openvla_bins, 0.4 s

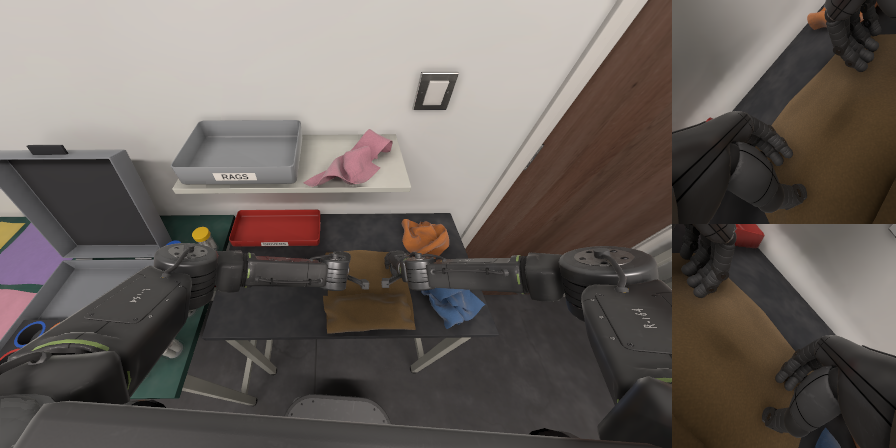R 170 149 772, 0 62 78, -15 -77 62, 28, tips 13 19 104, 17 59 105, 3 59 105, -10 60 102, -23 61 92. L 23 151 770, 0 63 78, -18 77 -62, 30, tips 13 -18 105, 18 -60 105, 3 -61 105, -11 -61 102, -24 -63 92. Base. Camera 707, 0 -63 -78

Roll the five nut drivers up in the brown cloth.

127 122 133 128 128 128 90 128 128 128 128 128 128 128 128 128 128 128 128 128 128 128 128 121 134 128 128 128 93 128 128 128 128 128 128 128 128 128 128 128 128 128 128 128 128 128 128
